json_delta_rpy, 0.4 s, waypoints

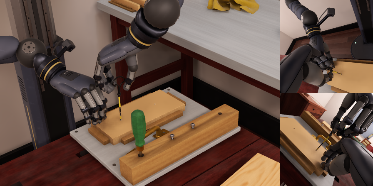R 432 -91 37, 36 14 -92, 87 32 39, 1, tips 15 39 124, 21 56 125, 4 56 125, -12 57 121, -28 58 110. L 465 -45 121, -4 -2 -100, 80 60 -4, 18, tips 15 -30 124, 21 -63 125, 4 -63 126, -13 -63 122, -28 -65 109. Base. Camera 1218 -511 617, -71 49 -51, 60 80 -6

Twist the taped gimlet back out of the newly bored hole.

{"right": {"position": {"x": -1.2, "y": -1.9, "z": -8.0}, "rotation": {"roll": -0.4, "pitch": 0.5, "yaw": -0.1}, "grip": 0.19, "thumb": {"thumb_x": -2.2, "thumb_y": -17.4, "thumb_z": 3.3}}, "left": {"position": {"x": 1.0, "y": 0.1, "z": -2.9}, "rotation": {"roll": 0.0, "pitch": 0.0, "yaw": 1.3}, "grip": 0.02, "thumb": {"thumb_x": 0.2, "thumb_y": -8.3, "thumb_z": 0.2}, "index": {"index_x": 0.0, "index_y": 8.3, "index_z": 0.0}, "middle": {"middle_x": 0.0, "middle_y": 9.5, "middle_z": 0.0}, "ring": {"ring_x": 0.0, "ring_y": 8.3, "ring_z": 0.0}, "little": {"little_x": -0.1, "little_y": 8.3, "little_z": 0.0}}}
